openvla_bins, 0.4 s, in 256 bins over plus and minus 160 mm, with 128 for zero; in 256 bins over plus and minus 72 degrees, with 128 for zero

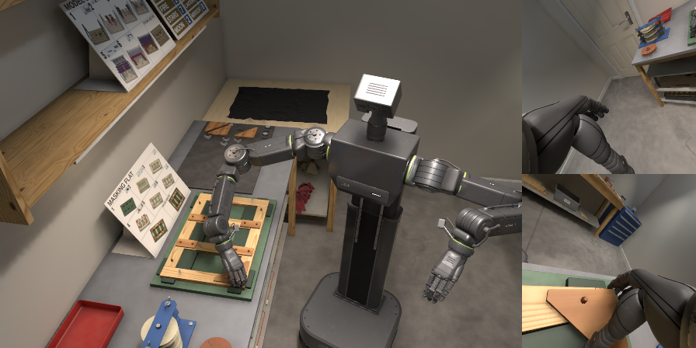R -86 366 1507, 1 82 58, 60 46 -66, 80, tips 12 -10 103, 18 81 105, 3 82 105, -10 76 102, -23 75 92. L 487 308 1163, 3 80 60, 73 -43 53, 81, tips 13 10 103, 18 -89 104, 3 -90 105, -11 -90 102, -24 -88 86. Base. Camera 1243, -3 -80 -60

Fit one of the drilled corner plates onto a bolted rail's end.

128 128 128 128 128 128 255 128 126 127 128 136 126 129 139 126 128 139 127 128 138 123 128 128 128 128 128 128 255 128 128 128 128 128 128 128 128 128 128 128 128 128 128 128 128 128 128
